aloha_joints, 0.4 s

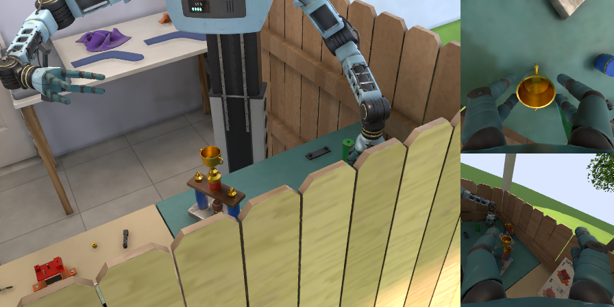R joints 66 64 -73 76 -10 70 153, 541 -226 499, 16 98 -7, 93 -13 35, 112, tips 19 -66 131, 19 66 131, -19 66 131, -19 -66 131. L joints -28 28 23 92 35 -76 62, 250 488 71, 0 0 -100, -14 -99 0, 59, tips 19 38 131, 19 -38 131, -19 -38 131, -19 37 131. Torso joints 901. Base. Camera 1397 372 1035, -75 -21 -62, -21 97 -8
[-0.484, 0.486, 0.402, 1.605, 0.616, -1.330, 1.085, 0.53, 0.019, 0.038, 0.131, 0.019, -0.038, 0.131, -0.019, -0.038, 0.131, -0.019, 0.037, 0.131, 1.149, 1.124, -1.276, 1.326, -0.180, 1.220, 2.671, 1.00, 0.019, -0.066, 0.131, 0.019, 0.066, 0.131, -0.019, 0.066, 0.131, -0.019, -0.066, 0.131, 0.901, 0.000, 0.000, 0.000]

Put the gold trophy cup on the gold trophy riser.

[-0.485, 0.486, 0.402, 1.605, 0.616, -1.330, 1.085, 0.22, 0.019, 0.024, 0.131, 0.019, -0.025, 0.131, -0.019, -0.024, 0.131, -0.019, 0.024, 0.131, 1.149, 1.124, -1.276, 1.327, -0.180, 1.220, 2.671, 1.00, 0.019, -0.066, 0.131, 0.019, 0.066, 0.131, -0.019, 0.066, 0.131, -0.019, -0.066, 0.131, 0.901, 0.000, 0.000, 0.000]
